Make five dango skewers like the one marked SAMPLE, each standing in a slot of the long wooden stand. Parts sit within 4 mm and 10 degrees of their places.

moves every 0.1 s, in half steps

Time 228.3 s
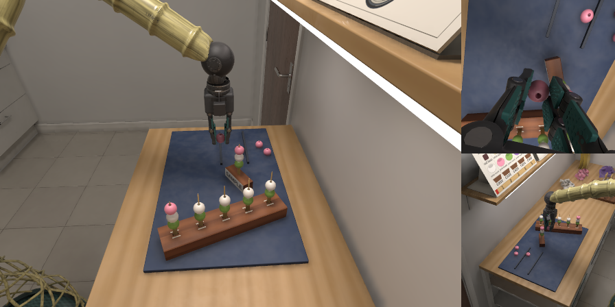C537 R491614427500600501600499506025e387497435

R479466397
R479468397
R478470395
R478472395e496470460
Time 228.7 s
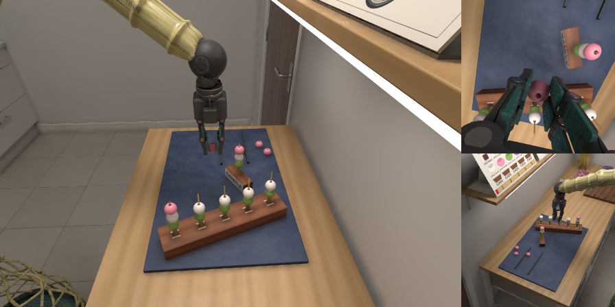C537 R486606401500600501600500506025e385488424

R478476395
R480480399
R480482403
R483488415
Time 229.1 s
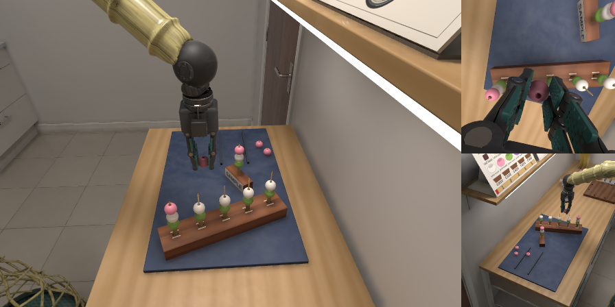C537 R482602380500600502600500506025e385481413

R485494427
R489500441
R491504453
R493506472
